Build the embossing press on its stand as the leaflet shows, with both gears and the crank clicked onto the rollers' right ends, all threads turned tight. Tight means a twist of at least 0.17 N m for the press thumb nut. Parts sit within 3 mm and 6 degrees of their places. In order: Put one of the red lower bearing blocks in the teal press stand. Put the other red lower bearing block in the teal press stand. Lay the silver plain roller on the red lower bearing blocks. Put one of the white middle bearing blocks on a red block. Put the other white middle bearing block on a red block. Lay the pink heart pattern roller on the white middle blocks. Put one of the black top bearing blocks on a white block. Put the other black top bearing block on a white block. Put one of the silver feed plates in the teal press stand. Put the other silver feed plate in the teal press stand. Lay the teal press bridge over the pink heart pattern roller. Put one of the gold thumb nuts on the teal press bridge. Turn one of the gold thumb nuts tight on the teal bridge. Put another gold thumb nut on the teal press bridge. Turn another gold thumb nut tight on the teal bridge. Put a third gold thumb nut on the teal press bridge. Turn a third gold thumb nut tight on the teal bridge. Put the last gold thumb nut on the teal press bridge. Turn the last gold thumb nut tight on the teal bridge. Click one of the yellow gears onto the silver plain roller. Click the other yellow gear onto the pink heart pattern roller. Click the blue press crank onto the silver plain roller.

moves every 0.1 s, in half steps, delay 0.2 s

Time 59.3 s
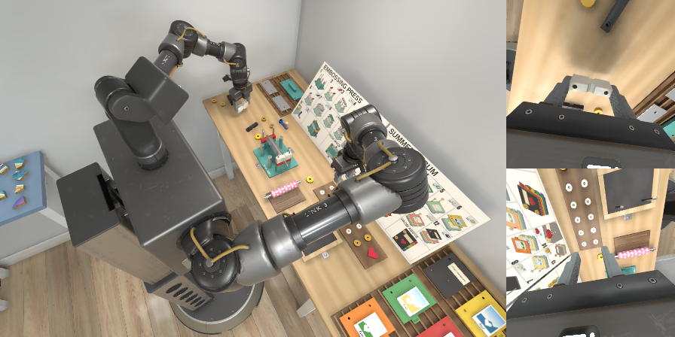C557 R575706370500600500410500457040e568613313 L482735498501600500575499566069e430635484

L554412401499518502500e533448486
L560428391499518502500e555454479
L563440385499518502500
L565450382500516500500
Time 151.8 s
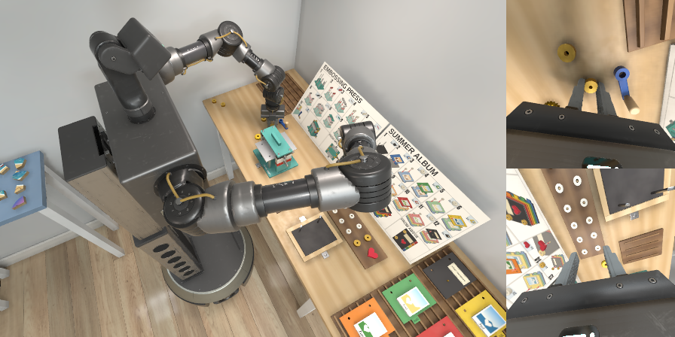C557 R575720369500600500406500466046e557621318 L518756477500600499600500492022e473647493

L499486502
L500468500500498500500
L507438493500486500500e499456504
L517414483500470500500e504442501
L528402468500450500500e510442490
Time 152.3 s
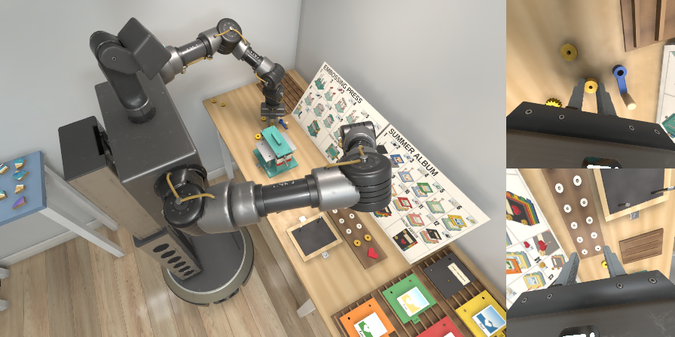C557 R575720369500600500406500466046e557621318 L519749476500600499600500496022e472643495

L536404452499432502500
L544412438500422503500
L546422428500418503500
L545432416499418502500e541472446
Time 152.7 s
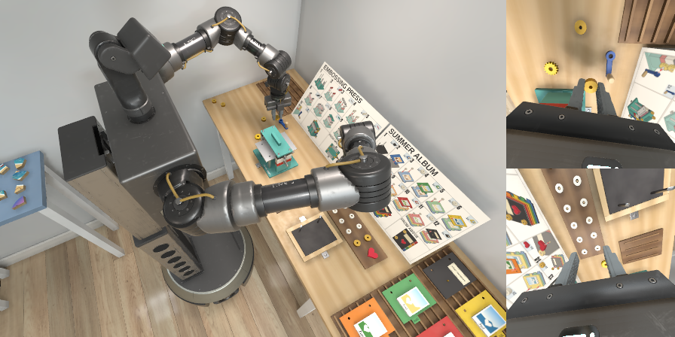C557 R575720369500600500406500466046e557621318 L526730468500600499592500539022e476633491

L540438408500418500500e541464438
L534444399500418500500e543454425
L525454395500420500500e540460423
L517460392500420500500e533464425
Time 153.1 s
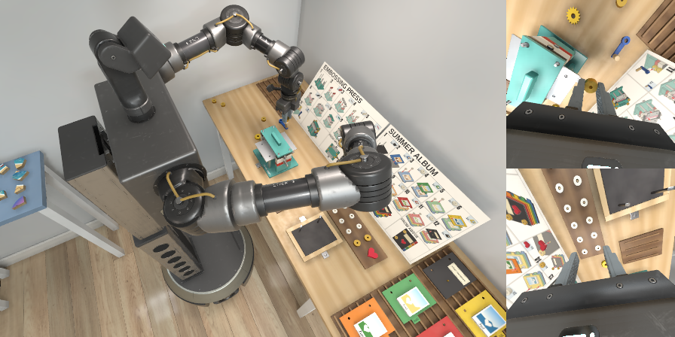C557 R575721369500600500406500466046e557621318 L534717449500600500556500583022e484626478

L509470391499422502500e530480430
L499480394497430500500e526486435
L491488405500444500500e520490443
L486502426500464500500e516500457
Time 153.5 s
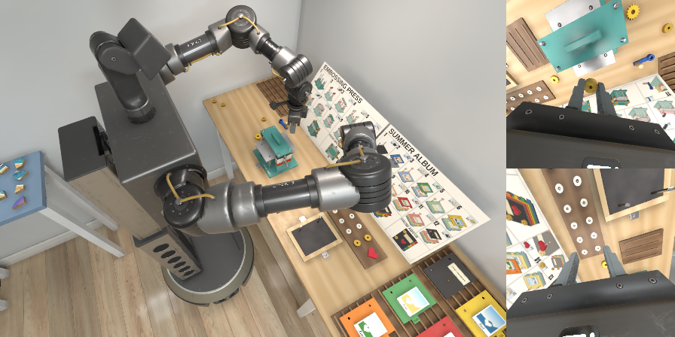C557 R575720369500600500406500466046e557621318 L536710425500600499500501600022e491621463

L485512448500482500500
L491518474
L497518490
L500514500
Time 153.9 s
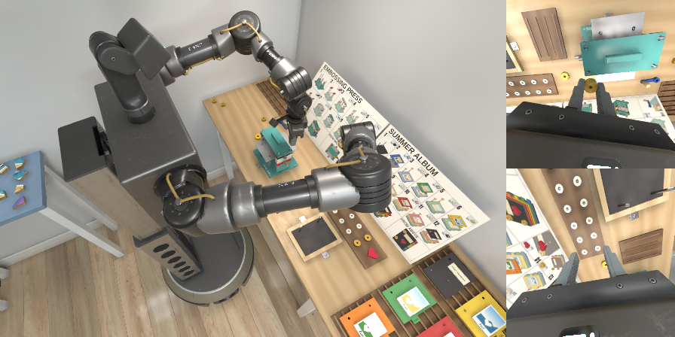C557 R575720369500600500406500466046e557621318 L534712415500600500488500599022e494622456

L499510502
hold
hold
hold
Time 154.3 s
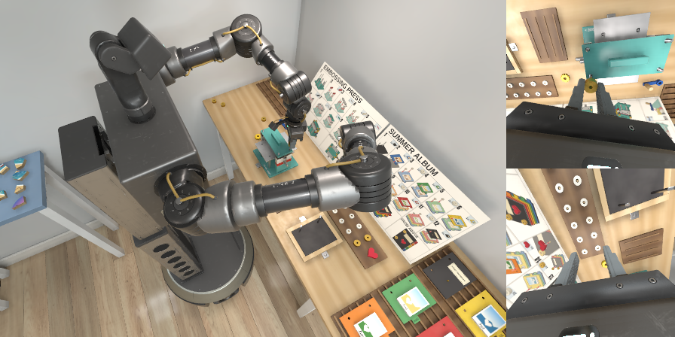C557 R575720369500600500406500466046e557621318 L534714415500600500488500599022e494623456

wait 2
L498506499500496500500
L495514497500492500500
L495526497
L497530498500496500500
L498526499
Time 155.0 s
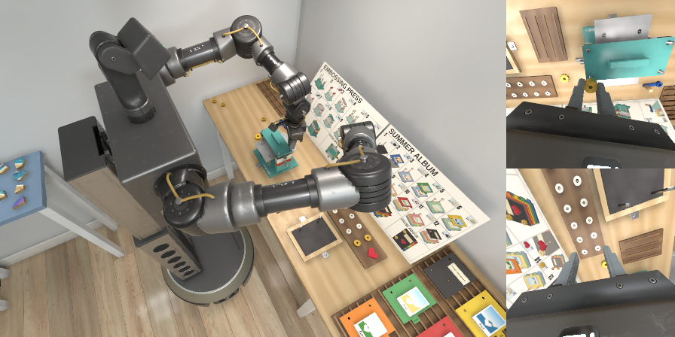C557 R575720369500600500406500466046e557621318 L534716415500600500485500599022e494626456

L498516499
hold
hold
hold
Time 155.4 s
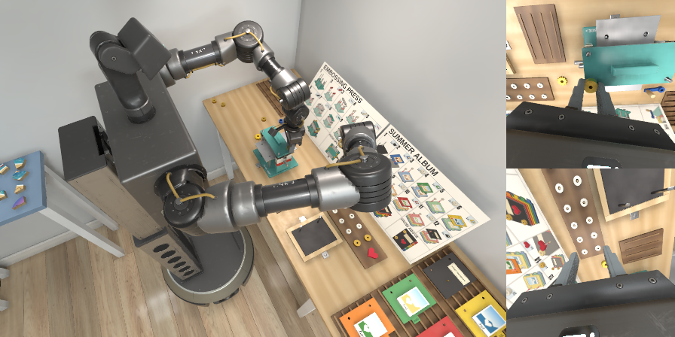C557 R575720369500600500406500466046e557621318 L533721415500600500484500599022e495628456

L498502499498548499500
L498502499498596499500e499478494
L498502499500622500500
L498502499500624500500e499466484
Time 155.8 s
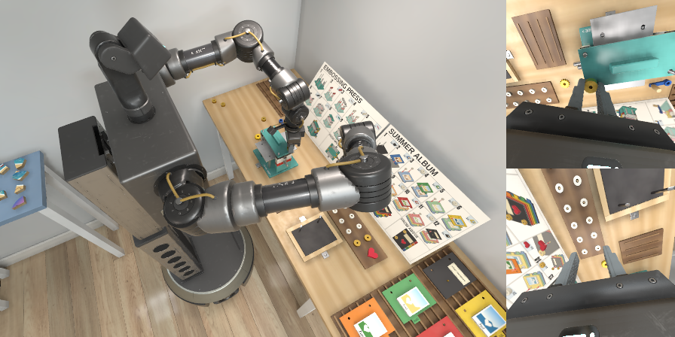C557 R575720369500600500406500466046e557621318 L533721415500600500516500599022e495626456

L498502499500624500500
L500502500500624500500
L500502500500624500500e498470482
L500502500501626498500e499480487
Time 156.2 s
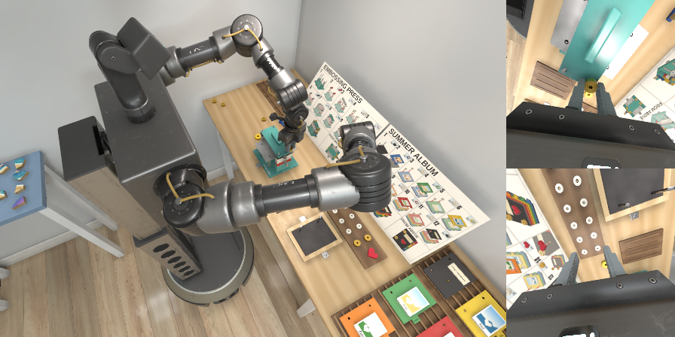C557 R575720369500600500406500466046e557621318 L533721415500600499591500541022e494620452

L500502500501624498500
L500502500500622500500e498496499
L500502500498624499500e499504504
L500502500498626499500e499504504
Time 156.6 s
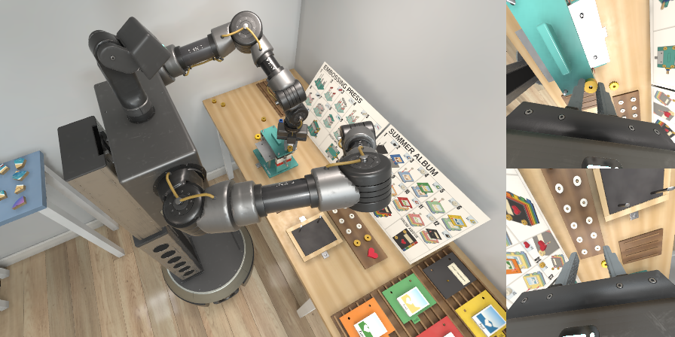C557 R575720369500600500406500466046e557621318 L533721415500600500594500467022e494616450

L500502500500624497500e500502503
L500502500500624497500e501506506
L500502500498624499500
L500502500498624499500e500500500
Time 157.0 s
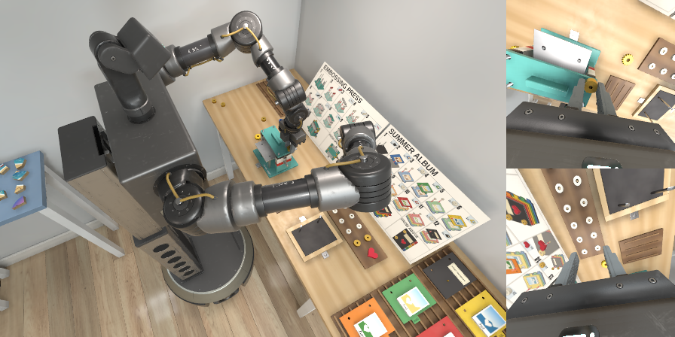C557 R575720369500600500406500466046e557621318 L533721415500600500535500406022e494617451

L500502500500624497500e500506503
L500502500498624499500e500506503
L500502500500624500500e500502500
L501502498500624500500e500506503
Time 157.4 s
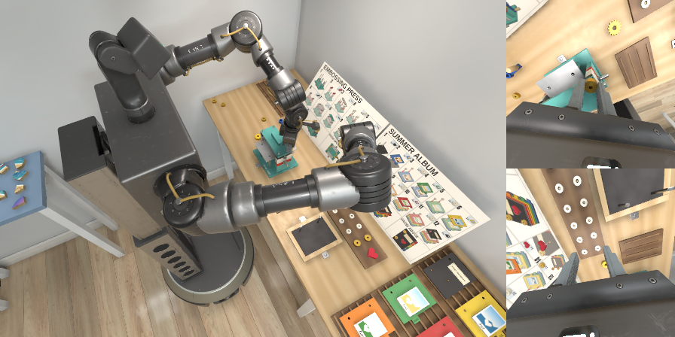C557 R575720369500600500406500466046e557621318 L533721415500600499450500413022e494617450

L501502498498622499500
L501502498498622499500e500498500
L501502498501626498500e500504503
L501502498501626498500
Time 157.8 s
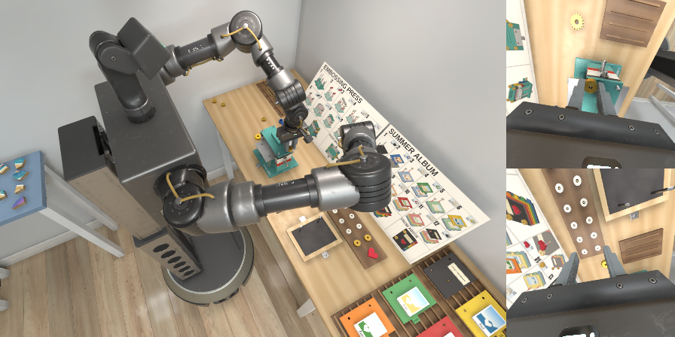C557 R575720369500600500406500466046e557621318 L533721415500600499402500482022e494616450

L501502498498626499500
L501502498498616499500
L501502498500576500500
hold
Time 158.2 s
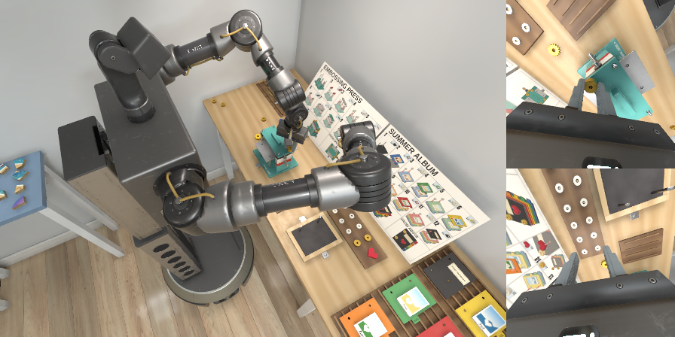C557 R575720369500600500406500466046e557621318 L533721415500600499423500564022e494614448

hold
hold
L500502500500500500510
L500502500500490500509
L498500499500452500500
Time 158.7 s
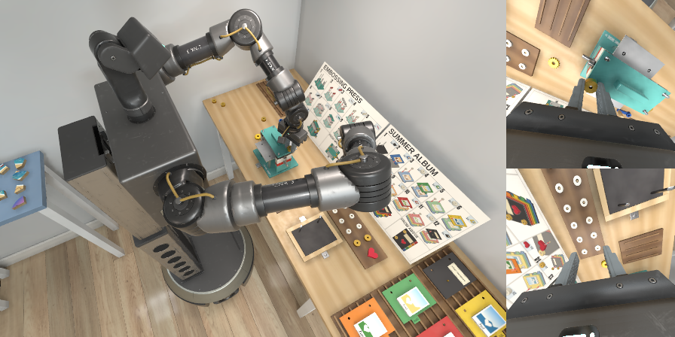C557 R575720369500600500406500466046e557621318 L533721415500600500432500574022e494613447

L500498500500408500500
L500496500500386500500
L499498502500378500500
L500498500500380500500
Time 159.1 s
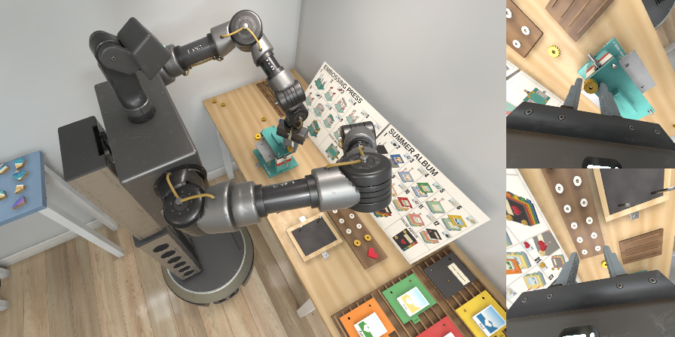C557 R575720369500600500406500466046e557621318 L533721415500600499404500529031e494616450

L500498500500380500500
L500498500500380500500
L500498500500380500500
L500498500500380500500
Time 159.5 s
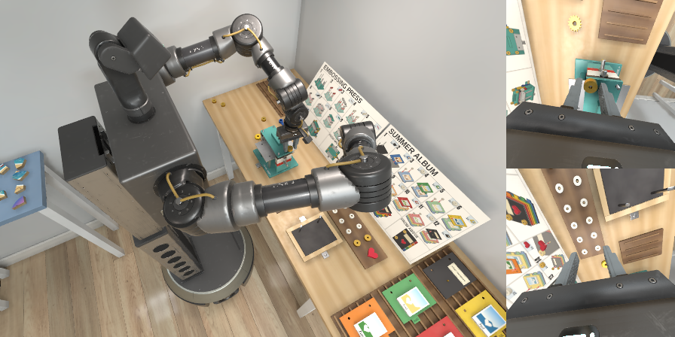C557 R575720369500600500406500466046e557621318 L533721415500600499415500447031e494623454

L500500500500378500500
L498500499499380502500e502516501
L498500499499380502500e501506498
L500498500500380500500e501494496
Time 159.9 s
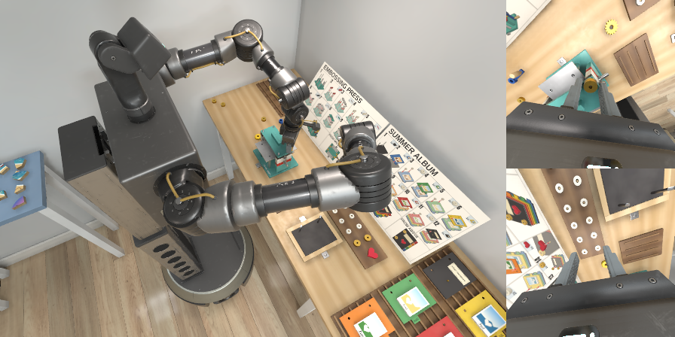C557 R575720369500600500406500466046e557621318 L533721415500600499484499401031e494628457

L500500500500380500500
L499500502500378500500e500500500
L499500502499380502500e500500500
L500500500499380502500e501496496
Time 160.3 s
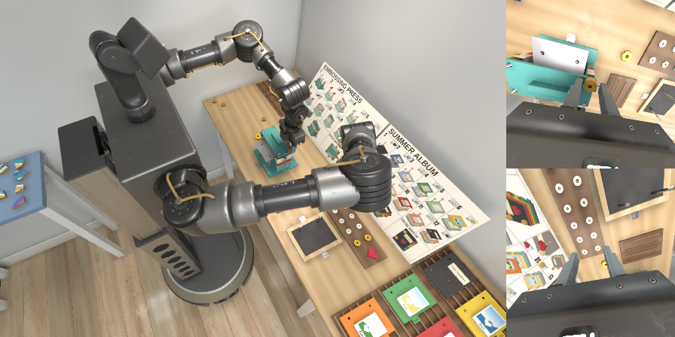C557 R575720369500600500406500466046e557621318 L533720415501600499564499423031e494629457

L500500500499380502500e501496496
L500500500502378501500e500500500
L500498500502380501500e501502498
L498500499499378502500e501506498
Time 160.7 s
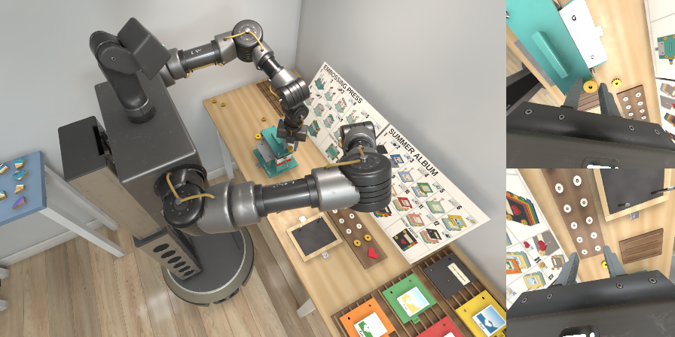C557 R575720369500600500406500466046e557621318 L533720415500600499600500497031e494628457

L500500500500378500500e499494502
L500500500500380500500e500502500
L500498500500380500500e500498500
L498500499499380502500
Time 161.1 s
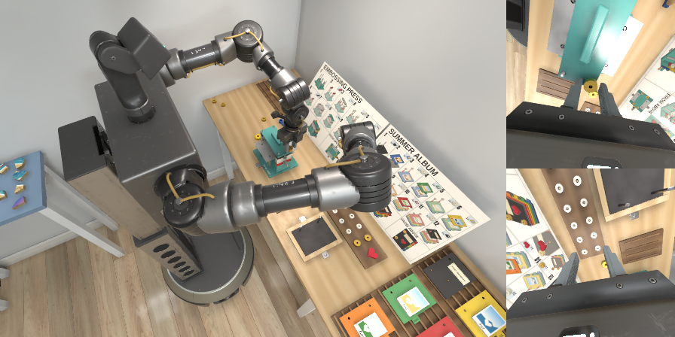C557 R575720369500600500406500466046e557621318 L533720415500600500568500574031e495628456

L499500502499390502484e500516503
L499502502500428500500
L500500500500478500500
L500500500500544500500
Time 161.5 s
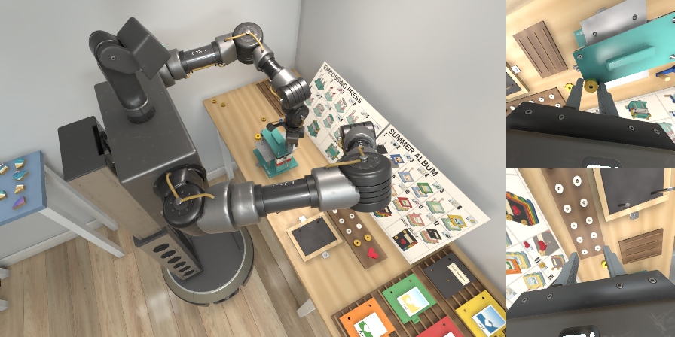C557 R575721369500600500406500466046e557621318 L533720415500600499502501600023e495630457

L500500500500594500500
L500500500501620498492e500470490
L500500500500624500500
L500500500500622500500e498466489
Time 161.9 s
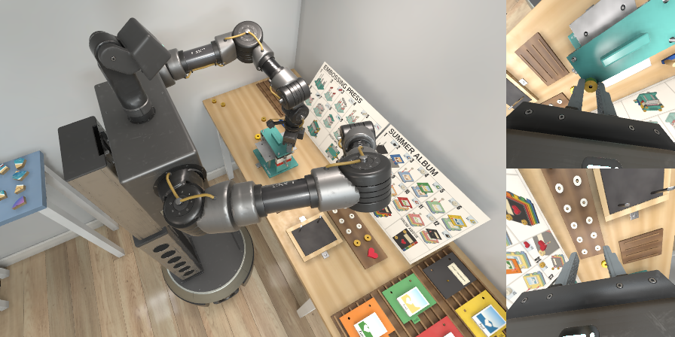C557 R575720369500600500406500466046e557621318 L533720415500600499560500580022e495627456

L500500500501624498500
L500500500500624497500
L500500500500624497500e498466482
L500500500501624498500
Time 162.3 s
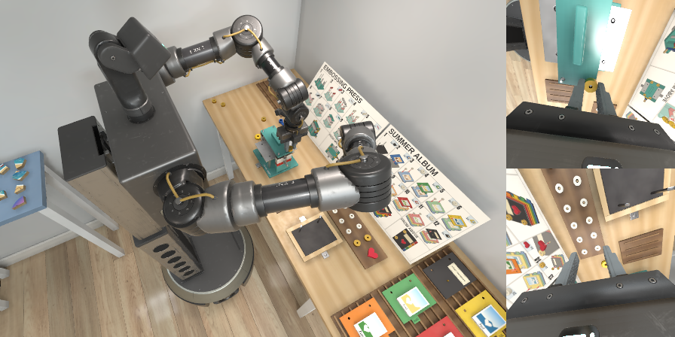C557 R575720369500600500406500466046e557621318 L533720415500600499599500516022e494621453

L500500500501624498500e499480484
L500500500501626498500e500496497
L500500500500624500500e499498502
L500500500498624499500e500498500
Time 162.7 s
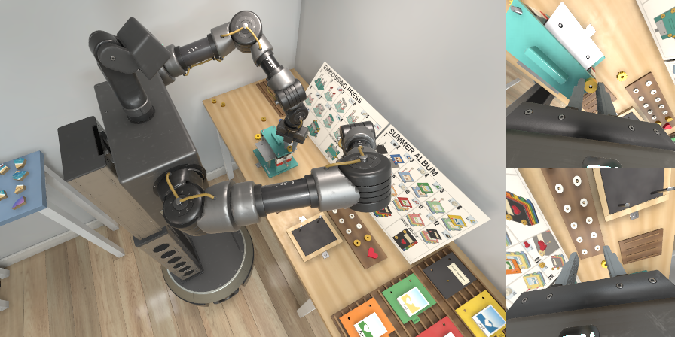C557 R575721369500600500406500466046e557621318 L533721415500600500575500434022e494617451

L500500500500624497500e499502504
L500500500500624497500
L500500500500624500500e500500500
L500500500500624500500e500504503
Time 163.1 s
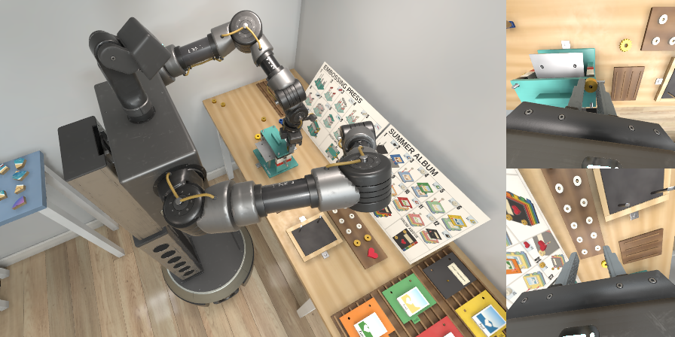C557 R575720369500600500406500466046e557621318 L533721415500600499497499400022e494616450

L500500500500624500500e499502504
L501500498498622499500e500500500
L501500498498622499500e499504504
L501500498498624499500e499498502
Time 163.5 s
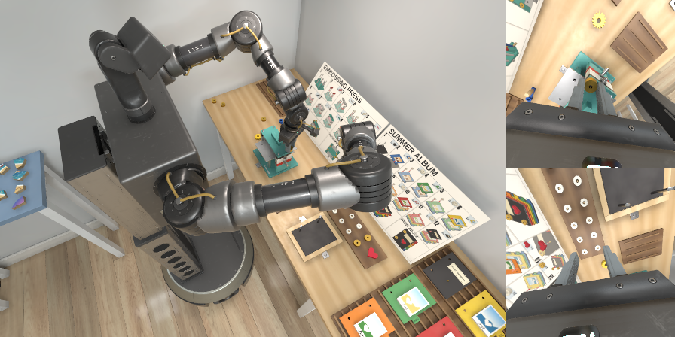C557 R575720369500600500406500466046e557621318 L533721415500600500415500447022e494616450

L501500498498624499500e499498502
L501500498500626497500e500500500
L500500500500624497500e500498500
L500500500500624497500
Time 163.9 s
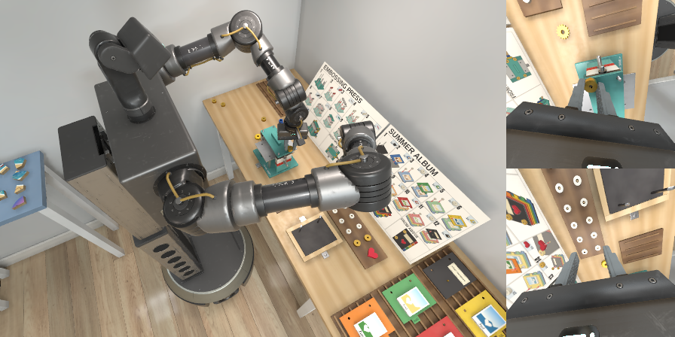C557 R575720369500600500406500466046e557621318 L533721415500600499402500521022e494616450

L500500500500614500500
L500500500500576500500
L500500500500532500500
hold
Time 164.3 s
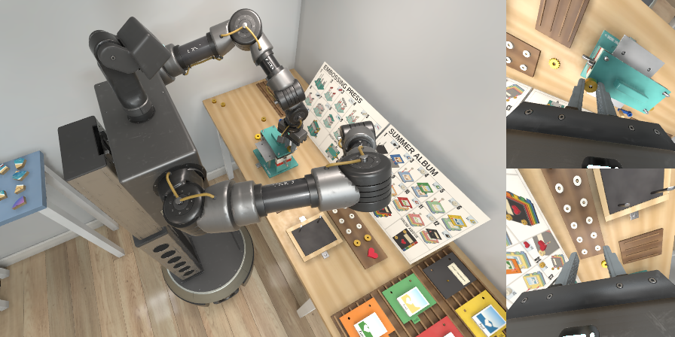C557 R575720369500600500406500466046e557621318 L533721415500600499443501582022e494613448

hold
L500500500500500500510
L500500500500490500509
L500500500500450500500
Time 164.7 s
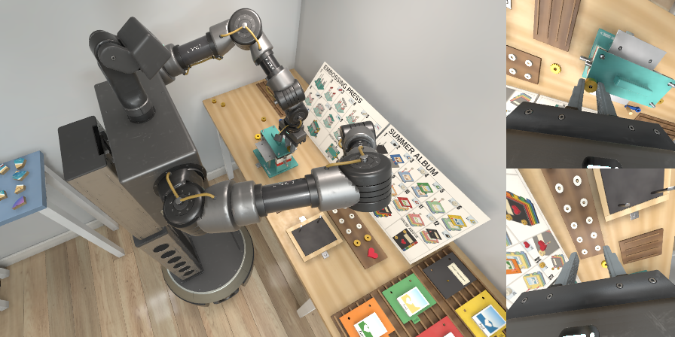C557 R575720369500600500406500466046e557621318 L533721415500600499445501583025e494613447

L500500500500406500500
L499500502500382500500
L499500502500376500500
L498500499499378502500
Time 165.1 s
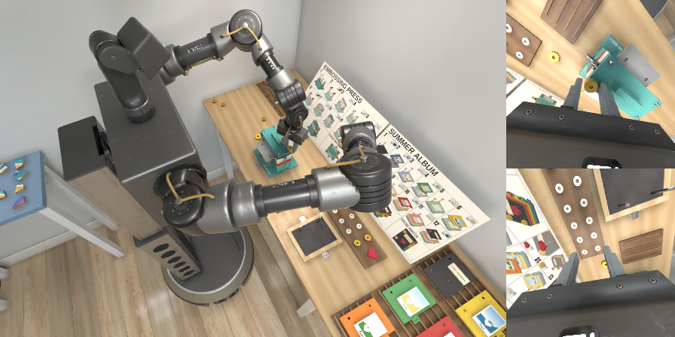C557 R575720369500600500406500466046e557621318 L533721415500600499409501542031e494617451

L498500499499376502500
L498500499502376501500
L502500501502376501500
L500500500500376500500
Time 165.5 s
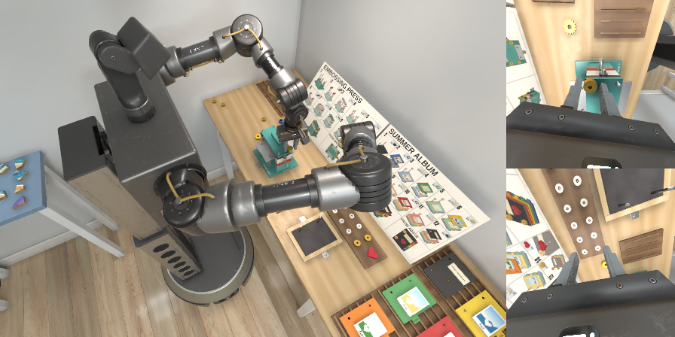C557 R575720369500600500406500466046e557621318 L533721415500600499409500458031e494623455

L500500500500376500500e500524510
L500500500500376500500e499506504
L500498500500376500500e500500500
L498500499499376502500e500502500
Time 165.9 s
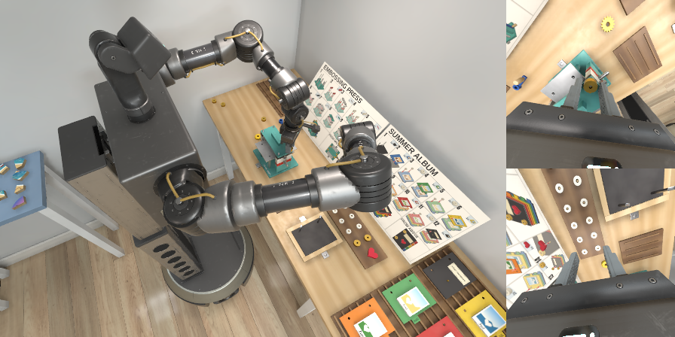C557 R575720369500600500406500466046e557621318 L533721415500600499475499403031e495628457

L498500499499376502500e501496496
L500500500500376500500
L500498500500376500500e500500500
L499500502499376502500e501506498
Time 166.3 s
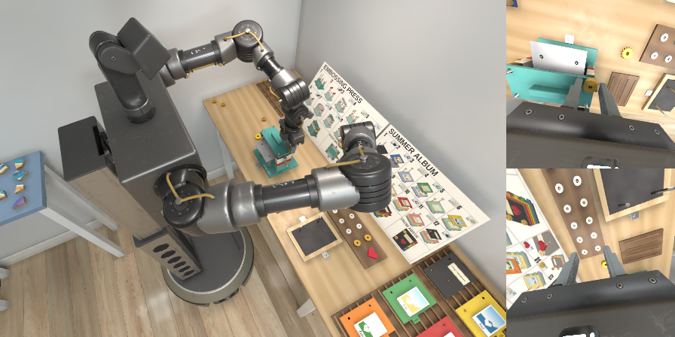C557 R575720369500600500406500466046e557621318 L533721415501600499567499426031e494628457

L499500502500376503500e500498500
L500500500499376502500e500500500
L500500500500376500500e500500500
L500500500500376500500e501496496
